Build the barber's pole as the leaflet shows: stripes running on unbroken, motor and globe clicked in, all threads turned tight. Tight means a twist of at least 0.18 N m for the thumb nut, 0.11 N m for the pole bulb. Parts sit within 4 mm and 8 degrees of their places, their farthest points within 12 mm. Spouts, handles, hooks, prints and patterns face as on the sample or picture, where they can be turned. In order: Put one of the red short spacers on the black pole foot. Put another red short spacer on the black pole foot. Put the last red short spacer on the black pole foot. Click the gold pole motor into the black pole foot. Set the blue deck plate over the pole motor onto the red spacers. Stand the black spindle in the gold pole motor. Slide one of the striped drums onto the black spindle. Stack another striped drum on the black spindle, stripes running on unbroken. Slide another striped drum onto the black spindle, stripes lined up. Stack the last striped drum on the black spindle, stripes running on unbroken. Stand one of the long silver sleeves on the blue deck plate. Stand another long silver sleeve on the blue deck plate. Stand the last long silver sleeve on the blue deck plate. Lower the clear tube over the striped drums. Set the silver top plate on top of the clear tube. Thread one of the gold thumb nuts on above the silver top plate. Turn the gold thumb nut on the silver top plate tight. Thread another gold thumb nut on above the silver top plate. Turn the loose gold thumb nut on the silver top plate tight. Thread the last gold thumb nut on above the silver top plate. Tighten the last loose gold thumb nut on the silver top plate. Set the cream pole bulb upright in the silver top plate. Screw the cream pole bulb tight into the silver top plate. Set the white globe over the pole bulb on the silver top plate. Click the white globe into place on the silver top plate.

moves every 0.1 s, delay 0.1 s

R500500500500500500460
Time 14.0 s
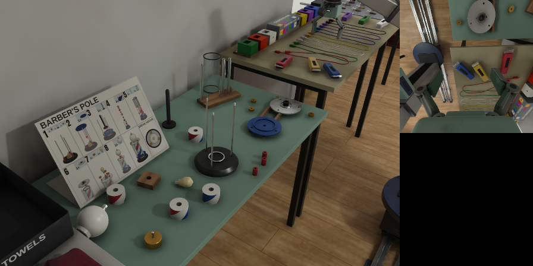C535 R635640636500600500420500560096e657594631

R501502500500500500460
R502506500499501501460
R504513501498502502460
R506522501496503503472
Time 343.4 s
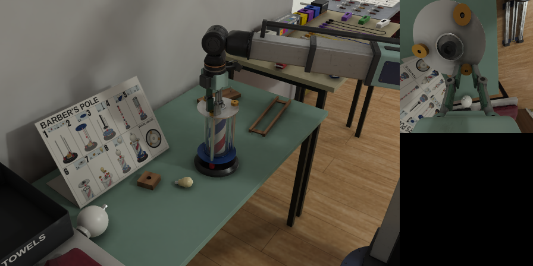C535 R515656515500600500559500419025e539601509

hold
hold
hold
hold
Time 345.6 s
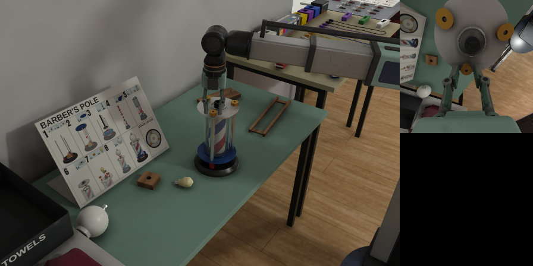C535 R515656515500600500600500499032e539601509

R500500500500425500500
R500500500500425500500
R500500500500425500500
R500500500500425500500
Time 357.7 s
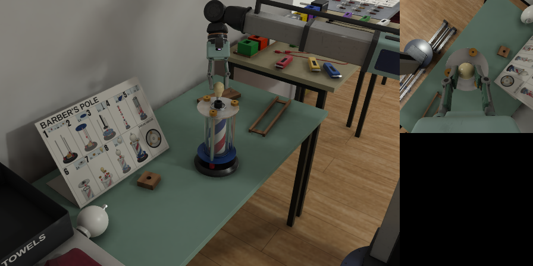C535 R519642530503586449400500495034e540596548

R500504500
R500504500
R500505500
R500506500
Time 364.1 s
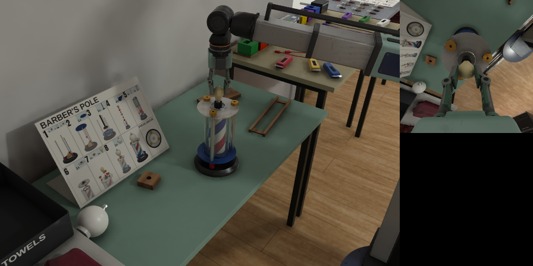C535 R519646529500600500600500493034e543592521

R500501501500576500500
R500501501501576500500
R500501501501575500500
R500501501501575500500
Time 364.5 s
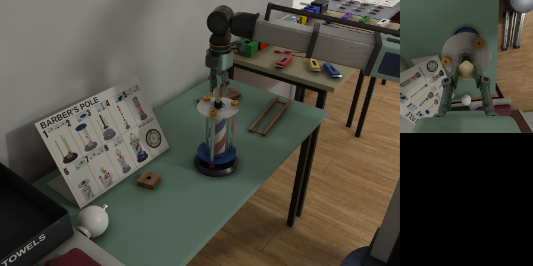C535 R519646529500600500561500421034e543592521

R500501501500571500500
R500501500500552500500
R500501500500529500500
hold
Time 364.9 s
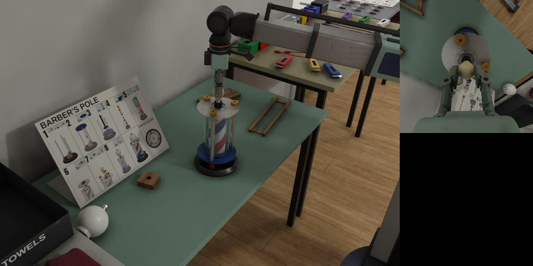C535 R519646529500600500493500400034e543592521

hold
hold
hold
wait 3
R500501500500477500508
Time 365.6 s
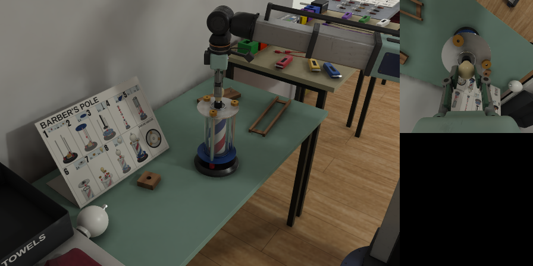C535 R519646529500600500488500401034e543592521

R500501500500453500500
R500501500500434500500
R500500500500427500500
R500499500500426500500
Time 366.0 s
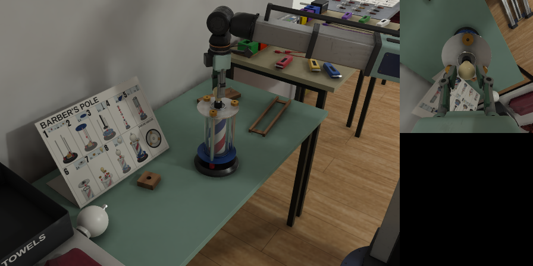C535 R519646529500600500536500407042e543592521

R500499500500425500500
R500500500500425500500
R500500500500425500500
R500500500500425500500
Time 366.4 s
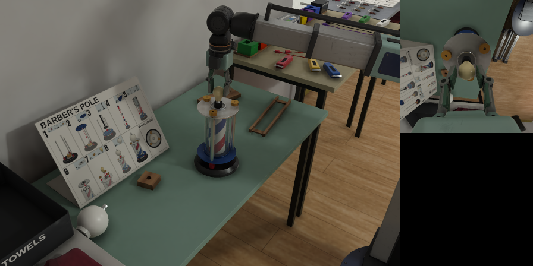C535 R519646529500600500593500464042e543592521

R500500500500425500500
R500500500500425500500
R500500500500425500500
R500500500500425500500
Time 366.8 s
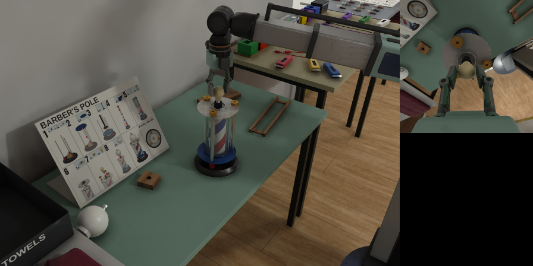C535 R519646529500600500589500545042e543592521

R500500500500425500500
R500500500500425500500
R500500500500425500500
R500500500500425500500
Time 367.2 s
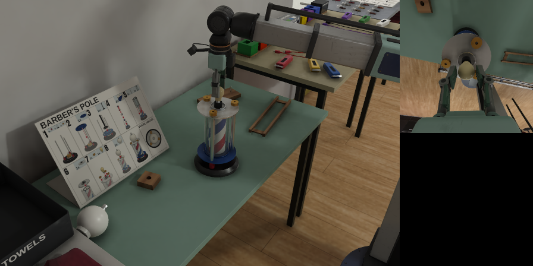C535 R519646529500600500526500596042e543592521

R500500500500425500500
R500500500500425500500
R500500500500425500500
R500500500501425500500
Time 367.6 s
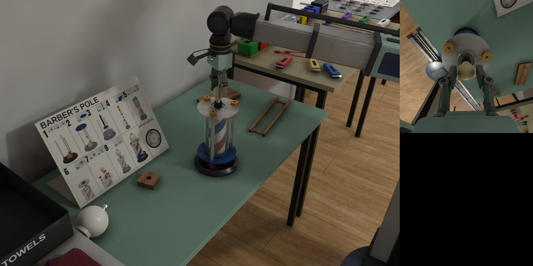C535 R519646529500600500446500584042e543592521

R500500500501425500500
R500500500500425500500
R500500500500425500500
R500500500500425500500
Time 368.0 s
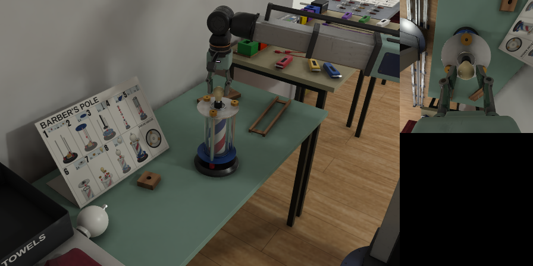C535 R519646529500600500401500516042e543592521

R500500500500425500500
R500500500500425500500
R500500500500429500500
R500500500500448500500
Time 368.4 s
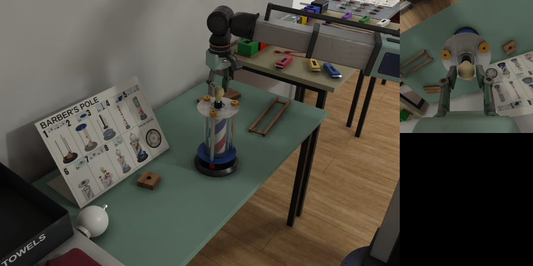C535 R519646529500600500422500438042e543592521

hold
R500500500500489500500
hold
hold
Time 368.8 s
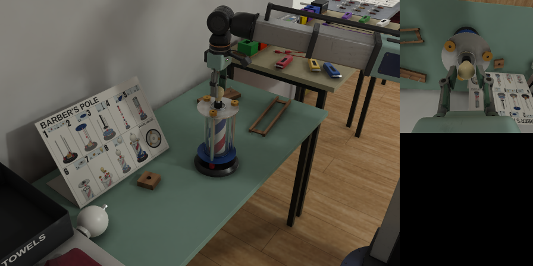C535 R519646529500600500448500414042e543592521

hold
R500500500500523500489
R500501500500547500500
R500501500500566500500
R500501500500573500500
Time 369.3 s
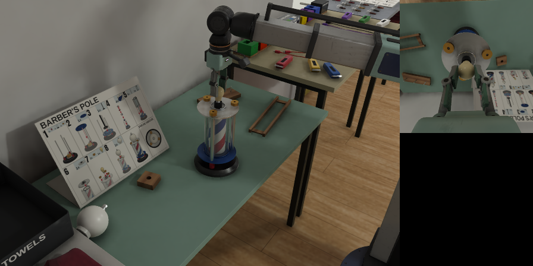C535 R519646529500600500433500426034e543592521

R500501500500574500500
R500501500500575500500
R500501500500575500500
R500501500500575500500
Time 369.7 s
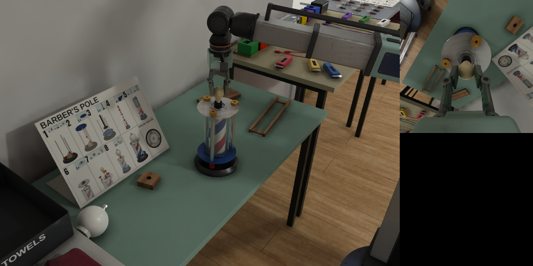C535 R519646529500600500400500498034e543592521

R500501500500575500500
R499501500500575500500
R499501500500575500500
R499501500500575500500
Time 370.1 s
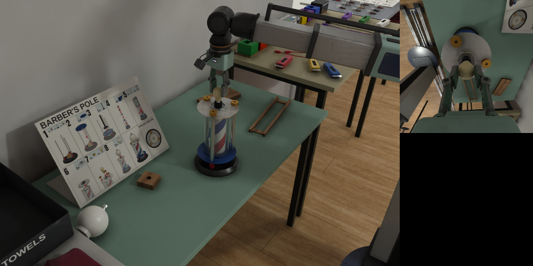C535 R519646529500600500431500573034e543592521

R499501500500575500500
R499501500500575500500
R499501500500575500500
R499501500500575500500
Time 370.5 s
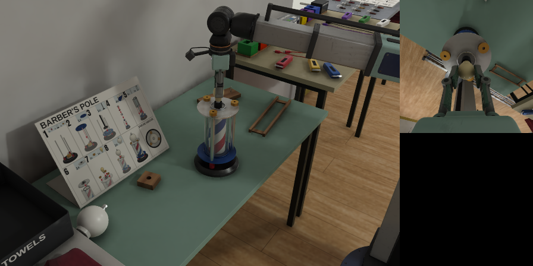C535 R519647529500600500508500600034e543593521

R499501500500575500500
R499501501500575500500
R499501501500575500500
R499501501500575500500
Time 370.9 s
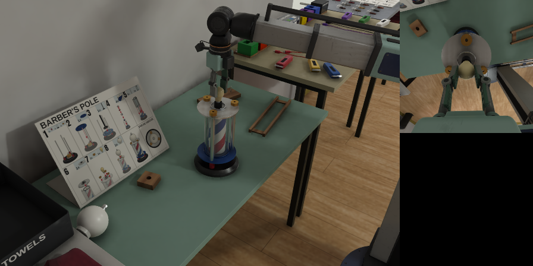C535 R519647529500600500579500561034e543593521

R499501501501575500500
R500501501501575500500
R500501501501575500500
R500501501500575500500
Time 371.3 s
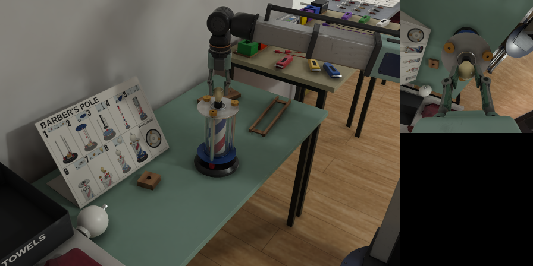C535 R519647529500600500598500482034e543593521

R500501501500575500500
R500501501500575500500
R500501501500575500500
R500501501500572500500
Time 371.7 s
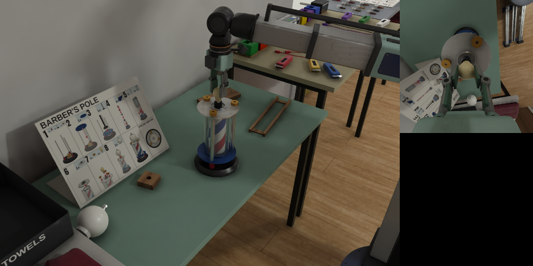C535 R519647529500600500553500415034e543593521

R500501500500552500500
R500500500500530500500
hold
hold
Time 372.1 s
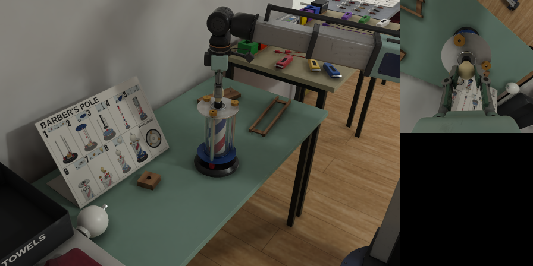C535 R519647529500600500491500400034e543593521

hold
hold
R500500500500476500510
R500500500500453500508
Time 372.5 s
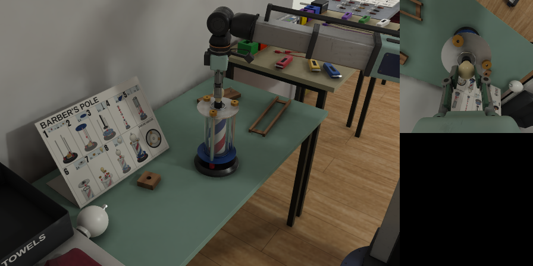C535 R519647529500600500488500401034e543593521

R500500500500434500500
R500500500500428500500
R500500500500426500500
R500500500500425500500
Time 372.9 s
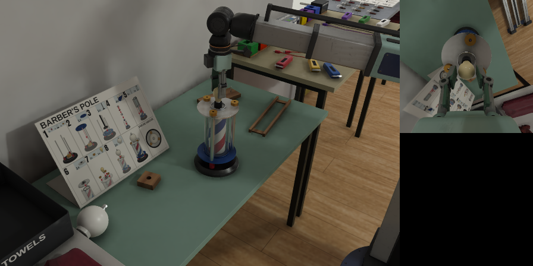C535 R519647529500600500545500411042e543593521

R500500500500425500500
R500500500500425500500
R500500500500425500500
R500500500500425500500
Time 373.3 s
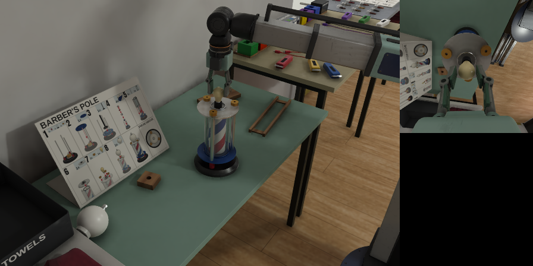C535 R519647529500600500596500474042e543593521

R500500500500425500500
R500500500500425500500
R500500500500425500500
R500500500500425500500
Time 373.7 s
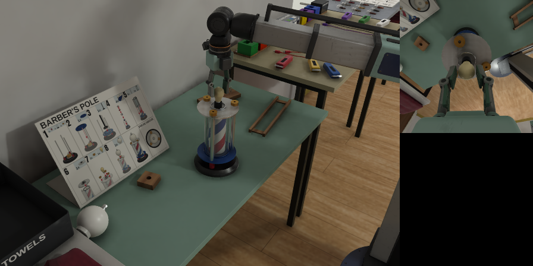C535 R519647529500600500584500554042e543593521

R500500500500425500500
R500500500500425500500
R500500500500425500500
R500500500500425500500
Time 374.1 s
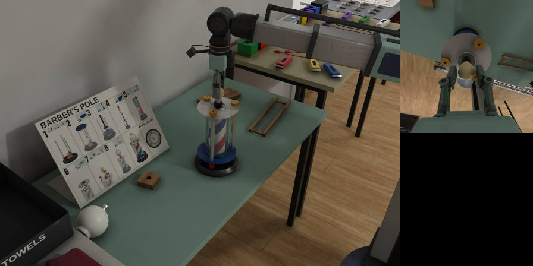C535 R519647529500600500516500599042e543593521

R500500500500425500500
R500500500500425500500
R500500500500425500500
R500500500500425500500
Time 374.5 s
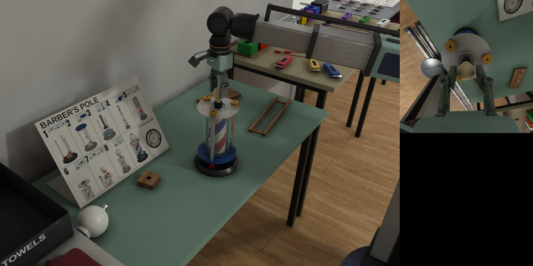C535 R519647529500600500438500578042e543593521

R500500500500425500500
R500500500500425500500
R500500500500425500500
R500500500500425500500
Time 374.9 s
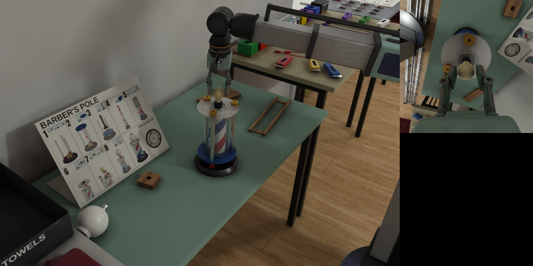C535 R519647529500600500400500506042e543593521

R500500500500425500500
R500500500500429500500
R500500500500448500500
hold
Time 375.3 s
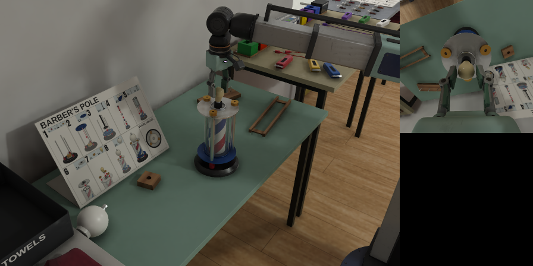C535 R519647529500600500428500430042e543593521

R500500500500489500500
hold
hold
hold
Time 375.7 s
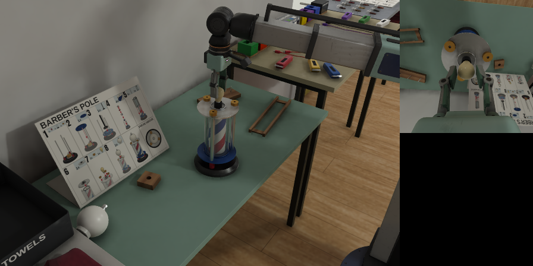C535 R519647529500600500448500414042e543593521

R500500500500523500489
R500501500500547500500
R500501500500566500500
R500501500500573500500
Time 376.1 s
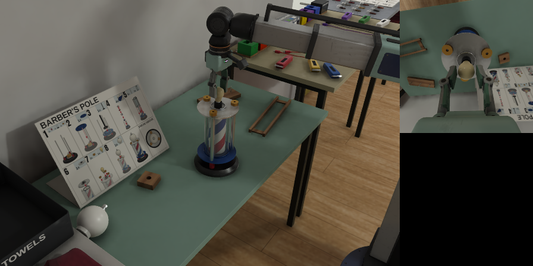C535 R519647529500600500426500432042e543593521

R500500500500574500500
R500500500501575500500
R500500500501575500500
R500500500501575500500
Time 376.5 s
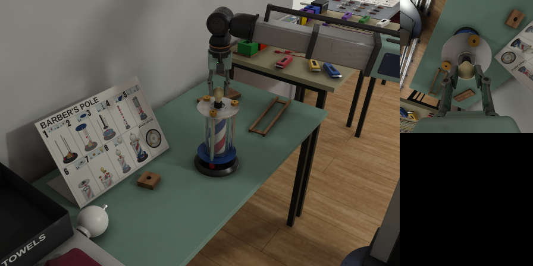C535 R519647529500600500400500508034e543593521

R500500500500575500500
R500500500500575501500
R500500500500575501500
R500500500500575500500
